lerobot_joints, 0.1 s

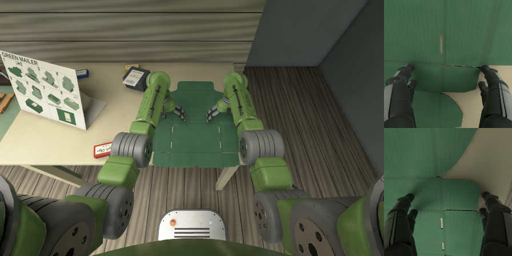R joints -3 16 53 17 36 -104 125, 600 -157 816, 1 6 -100, 1 -100 -6, 126, tips 18 -74 147, 18 75 146, -18 74 147, -18 -74 147. L joints -7 20 39 32 40 -110 -48, 604 114 818, 0 -7 -100, 1 100 -7, 126, tips 19 73 147, 18 -74 147, -18 -74 147, -18 74 147. Torso joints 723. Base. Head 0 59. Camera 100 0 1556, 51 0 -86, 0 -100 0
{"right_j1.pos": -2.8, "right_j2.pos": 15.9, "right_j3.pos": 53.3, "right_j4.pos": 17.1, "right_j5.pos": 35.9, "right_j6.pos": -103.6, "right_j7.pos": 124.6, "right_grip.pos": 100, "right_thumb_x.pos": 18.4, "right_thumb_y.pos": -73.9, "right_thumb_z.pos": 146.6, "right_index_x.pos": 18.4, "right_index_y.pos": 74.6, "right_index_z.pos": 146.3, "right_middle_x.pos": -18.4, "right_middle_y.pos": 74.4, "right_middle_z.pos": 146.5, "right_ring_x.pos": -18.4, "right_ring_y.pos": -73.9, "right_ring_z.pos": 146.6, "left_j1.pos": -7.1, "left_j2.pos": 19.9, "left_j3.pos": 39.5, "left_j4.pos": 31.8, "left_j5.pos": 39.6, "left_j6.pos": -110.1, "left_j7.pos": -47.5, "left_grip.pos": 100, "left_thumb_x.pos": 19.0, "left_thumb_y.pos": 72.7, "left_thumb_z.pos": 147.1, "left_index_x.pos": 18.4, "left_index_y.pos": -74.0, "left_index_z.pos": 146.6, "left_middle_x.pos": -18.4, "left_middle_y.pos": -74.0, "left_middle_z.pos": 146.6, "left_ring_x.pos": -18.4, "left_ring_y.pos": 74.0, "left_ring_z.pos": 146.6, "t1.pos": 723.3, "forward.pos": 0.0, "left.pos": 0.0, "turn_left.pos": 0.0, "pan.pos": -0.1, "tilt.pos": 59.1}

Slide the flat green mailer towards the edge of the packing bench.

{"right_j1.pos": -2.5, "right_j2.pos": 16.1, "right_j3.pos": 52.9, "right_j4.pos": 16.9, "right_j5.pos": 36.4, "right_j6.pos": -103.5, "right_j7.pos": 124.4, "right_grip.pos": 100, "right_thumb_x.pos": 18.4, "right_thumb_y.pos": -73.8, "right_thumb_z.pos": 146.7, "right_index_x.pos": 18.4, "right_index_y.pos": 73.6, "right_index_z.pos": 146.7, "right_middle_x.pos": -18.4, "right_middle_y.pos": 70.9, "right_middle_z.pos": 148.0, "right_ring_x.pos": -18.4, "right_ring_y.pos": -73.6, "right_ring_z.pos": 146.7, "left_j1.pos": -6.9, "left_j2.pos": 19.9, "left_j3.pos": 39.3, "left_j4.pos": 31.7, "left_j5.pos": 40.0, "left_j6.pos": -109.9, "left_j7.pos": -47.7, "left_grip.pos": 100, "left_thumb_x.pos": 19.2, "left_thumb_y.pos": 70.9, "left_thumb_z.pos": 148.2, "left_index_x.pos": 18.4, "left_index_y.pos": -74.1, "left_index_z.pos": 146.5, "left_middle_x.pos": -18.4, "left_middle_y.pos": -74.1, "left_middle_z.pos": 146.5, "left_ring_x.pos": -18.4, "left_ring_y.pos": 74.1, "left_ring_z.pos": 146.5, "t1.pos": 723.0, "forward.pos": 0.1, "left.pos": 0.0, "turn_left.pos": 0.0, "pan.pos": 0.0, "tilt.pos": 59.1}
